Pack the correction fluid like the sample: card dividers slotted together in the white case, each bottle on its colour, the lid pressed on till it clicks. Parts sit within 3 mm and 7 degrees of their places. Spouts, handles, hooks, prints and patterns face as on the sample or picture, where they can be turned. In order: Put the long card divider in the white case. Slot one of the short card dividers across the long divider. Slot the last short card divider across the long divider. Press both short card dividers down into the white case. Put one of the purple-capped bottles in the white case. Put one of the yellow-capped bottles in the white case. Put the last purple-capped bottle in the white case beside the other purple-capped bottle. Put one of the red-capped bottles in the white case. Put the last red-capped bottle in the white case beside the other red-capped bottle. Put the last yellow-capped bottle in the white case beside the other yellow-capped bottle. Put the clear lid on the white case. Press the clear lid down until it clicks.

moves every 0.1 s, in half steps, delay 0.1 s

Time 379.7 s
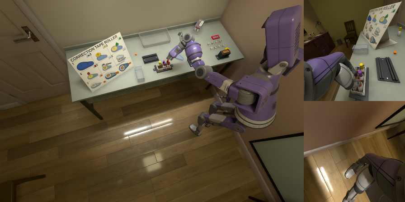C568 R723875406455585525555549433096t515488623i521606624m504606625r487607622e741749400 L551746455479595521568499573011t515471625i515435625m506456574r490460566e603709393

L496500483t500503500i500498500
L491498461501502502500t500504500i500496500
L487500436503502503500
L482500417503504503500
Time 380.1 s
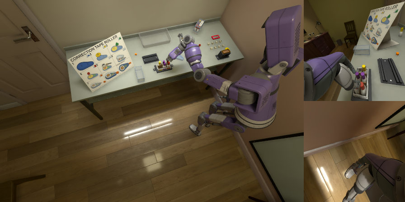C568 R723875406455585525555549433096t515488623i521606624m504606625r487607622e741749400 L550745451478595521568500573014t515474625i515433625m506456574r490460566e601713389

L478500397503504503500
L473498381505504503500e480566395
L473498375505504503500e494564394
L472498373504504505500e497552392
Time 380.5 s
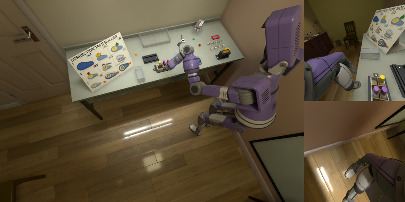C568 R723875406455585525555549433096t515488623i521606624m504606625r487607622e740749400 L545745430476594525570499571017t515475625i515431625m506456574r490460566e596727369

L472498373504504505500e492538385
L472496373504504505500e492526383
L471498372504502505500e497518379
L472498373505502506500
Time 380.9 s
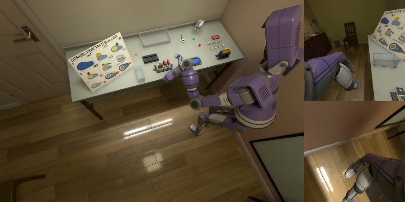C568 R723875406455585525555549433096t515488623i521606624m504606625r487607622e740749400 L538744400473592529573499568017t515475625i515431625m506456574r490460566e595736345

L471498372505504506500
L472498373504504505500
L471498372504504505500
L472500371505504503500
